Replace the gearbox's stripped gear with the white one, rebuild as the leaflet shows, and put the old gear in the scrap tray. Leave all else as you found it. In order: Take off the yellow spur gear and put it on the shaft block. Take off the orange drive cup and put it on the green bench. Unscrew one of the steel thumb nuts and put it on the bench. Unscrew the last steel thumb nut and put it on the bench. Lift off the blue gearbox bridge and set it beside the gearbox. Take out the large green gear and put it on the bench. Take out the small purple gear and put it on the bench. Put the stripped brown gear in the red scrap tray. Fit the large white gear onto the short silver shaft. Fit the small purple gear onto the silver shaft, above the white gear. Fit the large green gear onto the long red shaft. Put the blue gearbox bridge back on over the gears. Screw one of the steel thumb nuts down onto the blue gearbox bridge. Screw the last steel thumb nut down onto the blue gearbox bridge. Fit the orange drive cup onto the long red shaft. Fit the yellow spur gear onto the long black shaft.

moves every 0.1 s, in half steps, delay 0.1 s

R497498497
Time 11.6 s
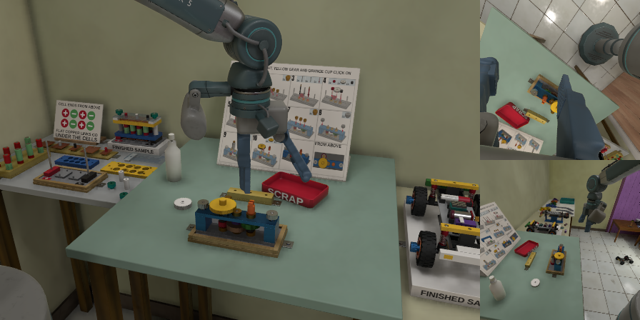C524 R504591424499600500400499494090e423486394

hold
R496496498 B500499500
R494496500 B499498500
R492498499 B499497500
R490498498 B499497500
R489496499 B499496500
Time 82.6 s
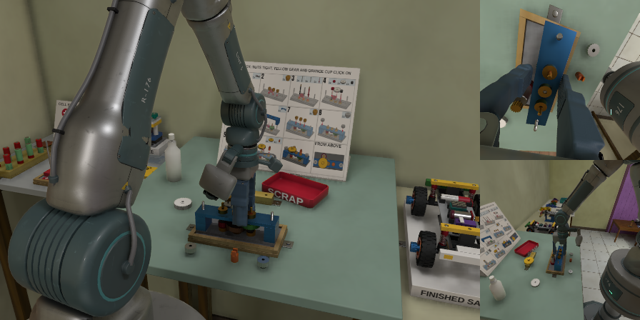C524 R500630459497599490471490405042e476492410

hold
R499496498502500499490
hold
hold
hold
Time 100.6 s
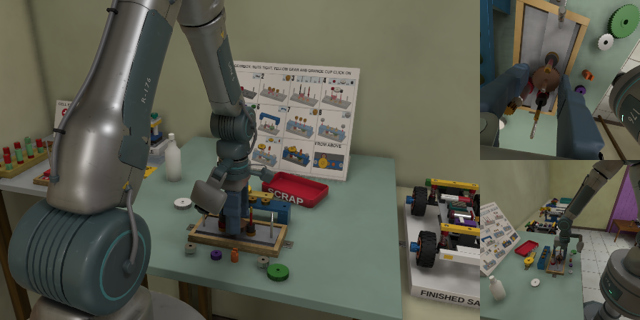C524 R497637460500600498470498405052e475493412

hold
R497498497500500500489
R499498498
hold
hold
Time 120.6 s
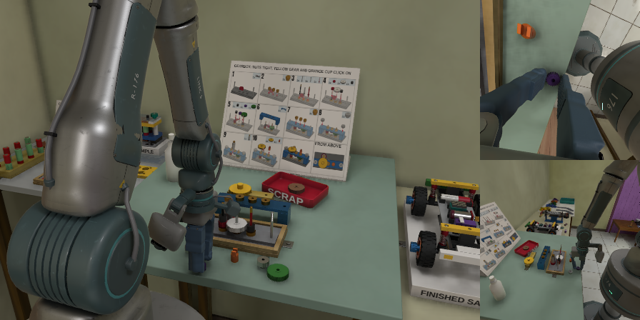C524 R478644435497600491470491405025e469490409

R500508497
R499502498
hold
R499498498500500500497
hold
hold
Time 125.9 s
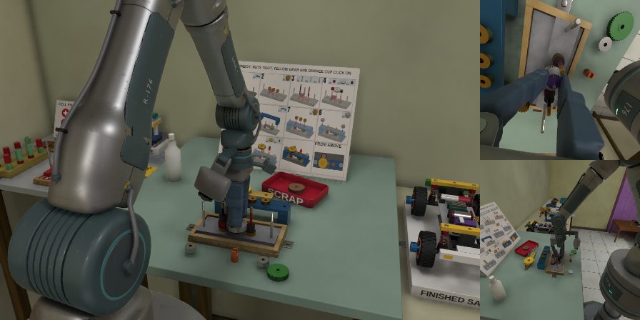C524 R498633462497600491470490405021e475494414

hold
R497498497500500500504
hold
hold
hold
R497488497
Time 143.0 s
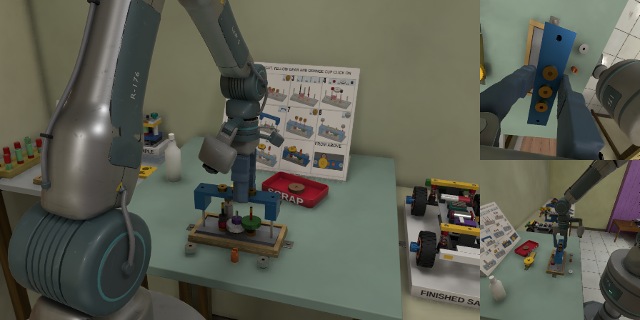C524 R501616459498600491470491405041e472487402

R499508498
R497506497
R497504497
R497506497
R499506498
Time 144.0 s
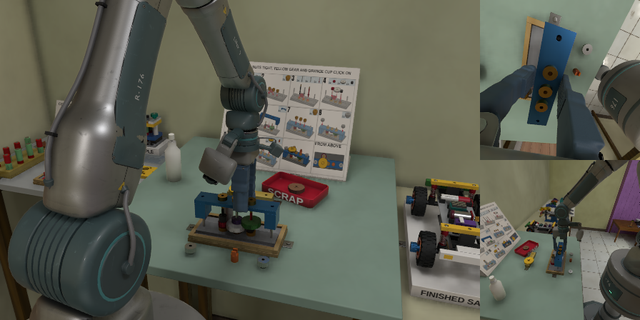C524 R501622459498600491470491405041e473489405

R499506498
R499506498
R499506498
R497506497
R497506497
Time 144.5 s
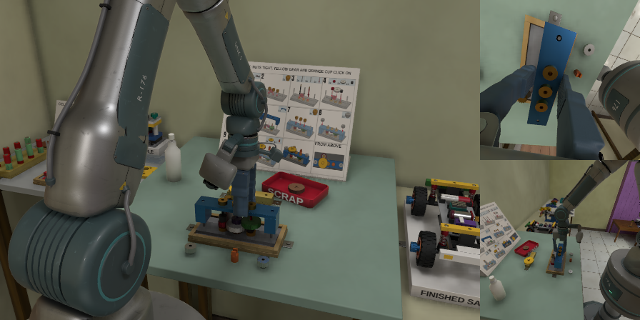C524 R501625459498600491470491405041e474490407

R497506497
R499506498
R499506498
R499506498
R497506497
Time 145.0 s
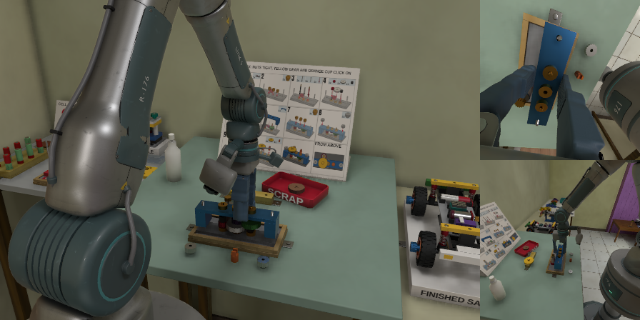C524 R501628459498600491470491405041e475491409

R497506497
R497506500
R497504500
R499500498
hold
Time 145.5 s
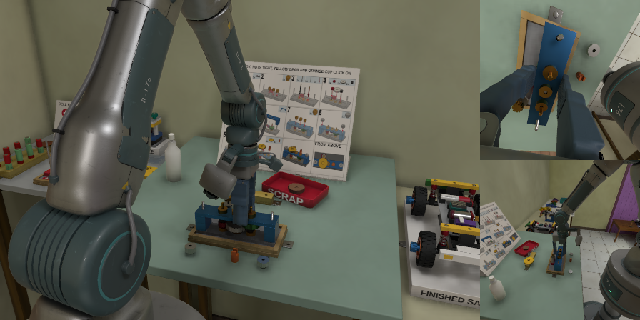C524 R501630459497600491470490405041e476492410

hold
hold
R497498497500500500510
R497498497500500500506
hold
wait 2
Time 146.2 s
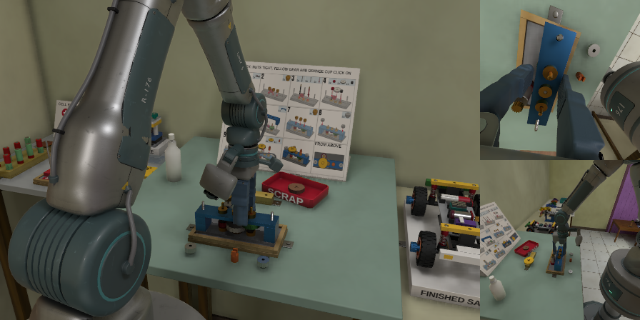C524 R501630459497600491470490405047e476492410

hold
R497488497
R497472497
R496452495
R492434494
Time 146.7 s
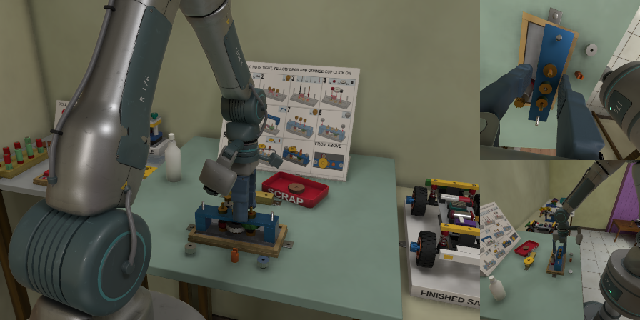C524 R500625459497600491470491405047e474490407

R478432490503500500483
R456448483504500499500
R430470474506500498500
R409486468506500498500
R403500467509500498500
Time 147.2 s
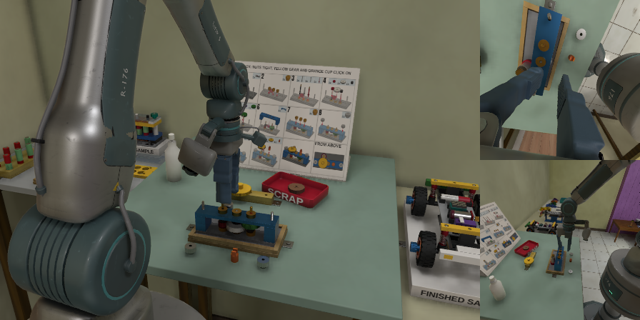C524 R487614454499600495470495405030e463482393

R410512469509500498500
R432530477506500500500
R460550484
R483568493501500502500
R495580497
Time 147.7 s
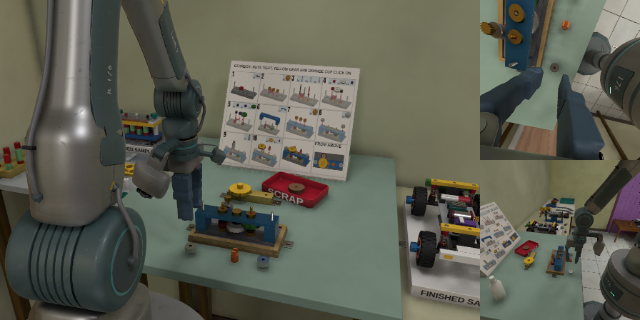C524 R471624449501600500470500405030e459482395

R497572497
R500552497
R500530497
R500516497
R497508497
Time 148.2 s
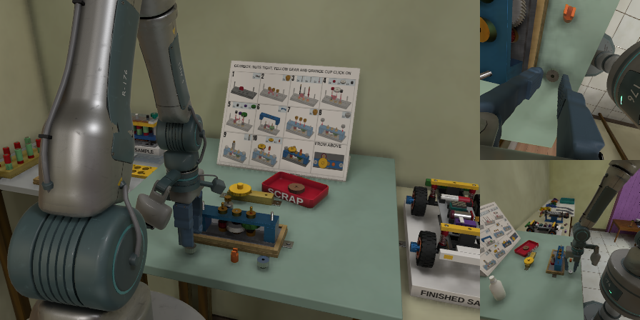C524 R471638449500600500470500405030e462488407

R499502498
hold
hold
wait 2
R499510498
R499522498
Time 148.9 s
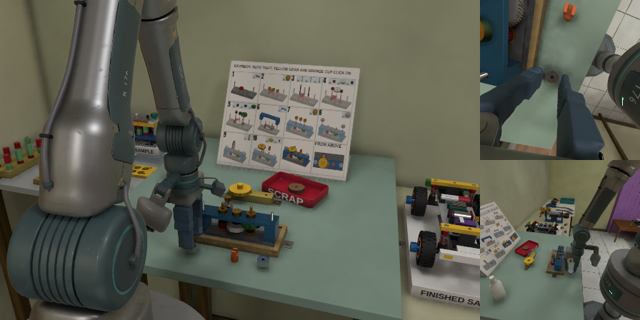C524 R471639449500600500470500405030e462489408

R498526501
R498522501
R499516498
R500508497
R500502497
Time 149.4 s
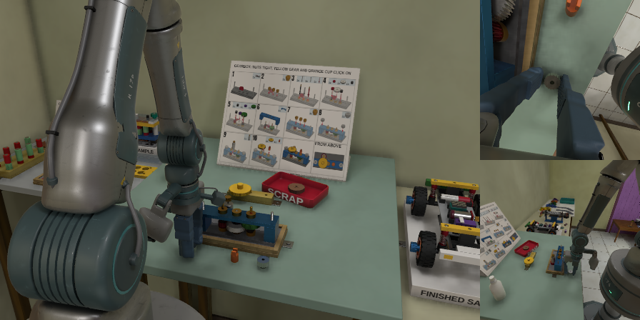C524 R471645449500600500470500405030e464492414

hold
R500498500
R500498500500500500496
hold
hold
hold
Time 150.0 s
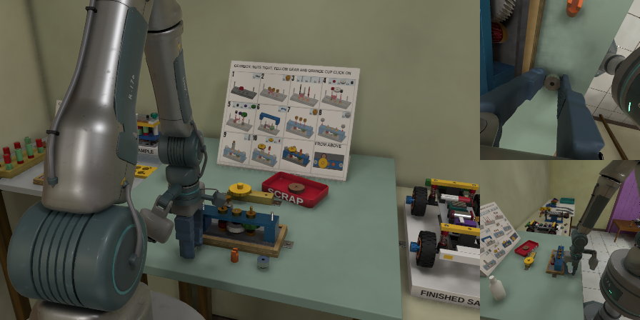C524 R472645449500600500470500405026e464492414

R499498498500500500495
hold
hold
hold
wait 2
R497478497
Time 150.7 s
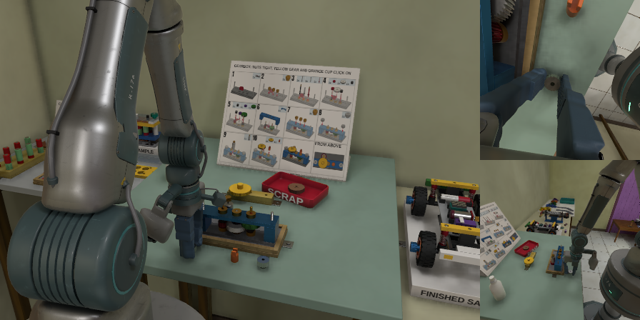C524 R472645450500600500470500405025e464492414

R497454497
R499424496
R500402497
R500398500
R501408504
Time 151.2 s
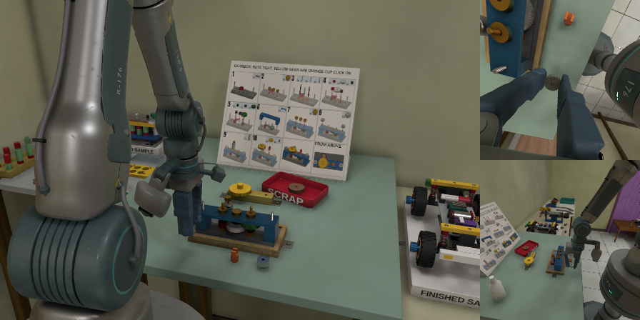C524 R472625449500600500470500405025e459483395

R508430525
R516454549
R523482573
R527504580
R520518560
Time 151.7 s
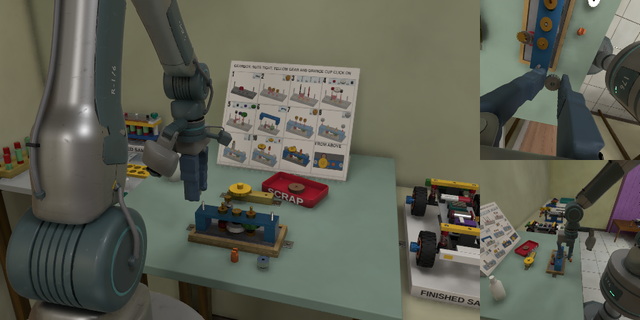C524 R476616464500600499470499405025e461484398

R511524531
R504520507
R500512500
hold
R499500498
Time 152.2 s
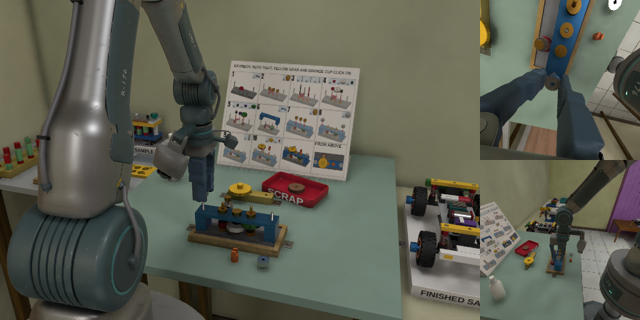C524 R478620468500600500470500405025e462487404

hold
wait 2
R499500498
R499504498
R497508497
R499508496
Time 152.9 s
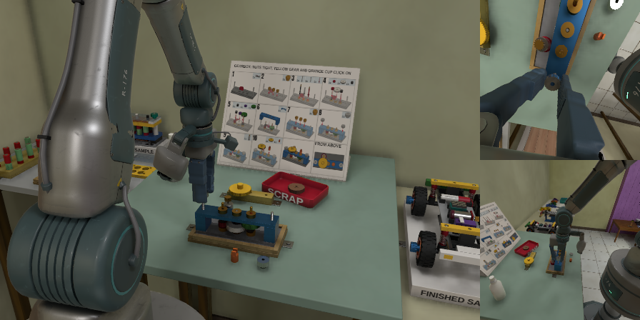C524 R478622468500600500470500405025e462487405

R500508497
R500508497
R499508498
R499506498
R497506497
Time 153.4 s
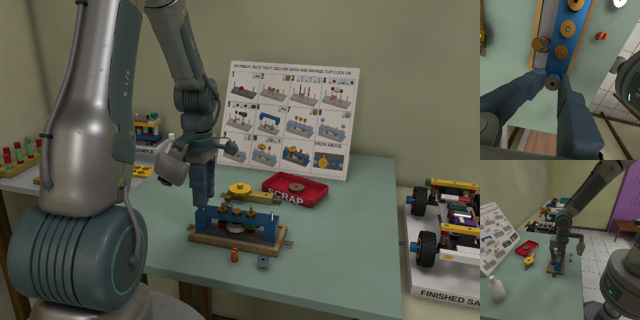C524 R478625468500600500470500405025e463488407

R497506497
R499508498
hold
R500500497
hold
